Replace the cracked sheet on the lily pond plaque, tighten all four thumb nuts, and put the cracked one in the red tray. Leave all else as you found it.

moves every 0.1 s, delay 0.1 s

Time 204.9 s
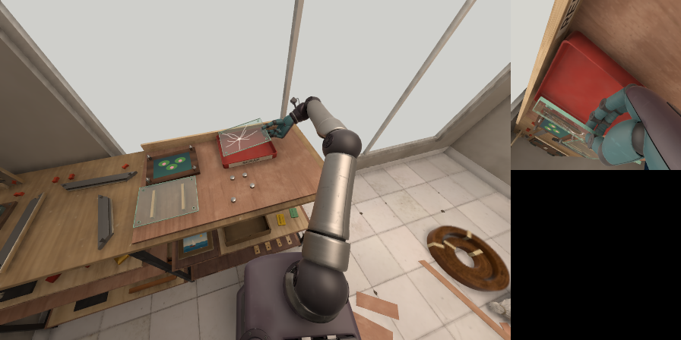C550 R510623415404490473490599499000t516542622i523556624m506557623r490543555l478542551e561582339

hold
hold
hold
R500499499
hold
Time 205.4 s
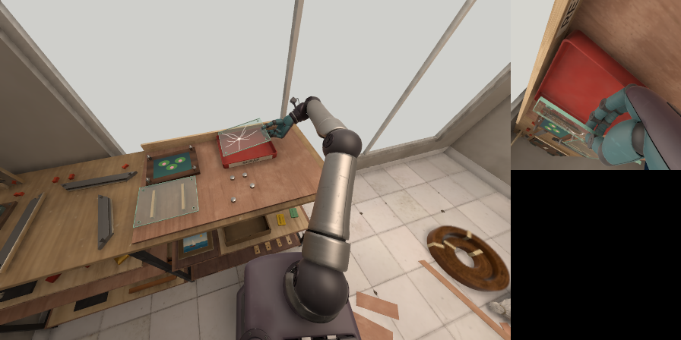C550 R510623415404490473490599499000t516542622i523556624m506557623r490543555l478542551e561582339

hold
R497500500500499495500
R494500500500497491500
R491502499501497487500
R490503497502498487500
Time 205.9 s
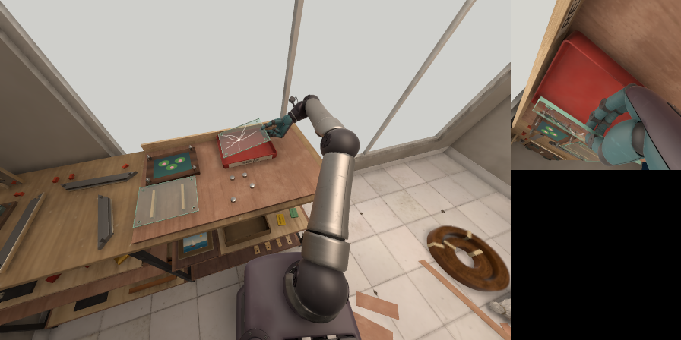C550 R509623415404495471495600499000t516542622i523556624m506557623r490543555l478542551e559582339

R490504496503499489500
R491505496503500492500
R492506496
R494507497501500496500t502521490i499491497m500493498
R496507498504500488500t500507497i500497499m500498499
